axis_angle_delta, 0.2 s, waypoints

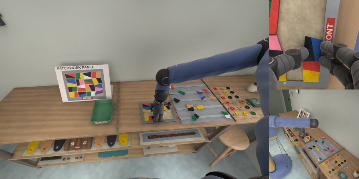R 542 -198 26, 0 0 -100, -100 0 0, 19, tips 0 -22 177, 15 20 178, -15 20 178. Base. Head -5 45. Camera 138 -13 730, 71 -5 -71, -8 -100 0

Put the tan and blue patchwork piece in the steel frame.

position: 0.0 0.0 0.6; rotation: -0.04 0.40 -0.91 0.8; gripper: 1.9; thumb: 0.0 0.0 0.0; index: 0.0 0.0 0.0; middle: 0.0 0.0 0.0
base: 0.0 0.0 0.0
